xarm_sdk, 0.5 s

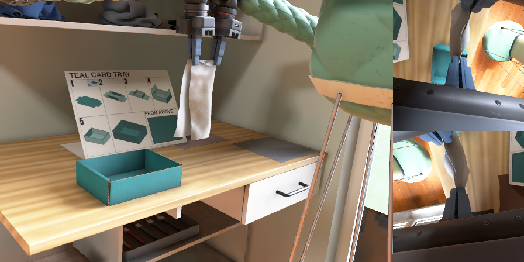R 627 -247 1140, 2 14 -99, 99 -12 0, 3. L 635 -158 1140, 0 -6 -100, -99 13 0, 2. Base. Camera -84 670 1221, 62 -74 -25, -75 -65 7
right.set_servo_cartesian([626.7, -246.9, 1139.6, -180.0, -8.3, 83.1])
right.set_gripper_position(20)
left.set_servo_cartesian([635.1, -157.7, 1139.7, -179.7, -3.3, -97.3])
left.set_gripper_position(18)
base.move(0.0, 0.0, 0.0)

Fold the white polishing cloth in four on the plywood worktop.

right.set_servo_cartesian([557.3, -251.4, 1140.5, -179.9, -8.6, 83.1])
right.set_gripper_position(0)
left.set_servo_cartesian([566.3, -160.7, 1139.3, -179.8, -3.0, -97.3])
left.set_gripper_position(0)
base.move(0.1, 0.2, 0.1)
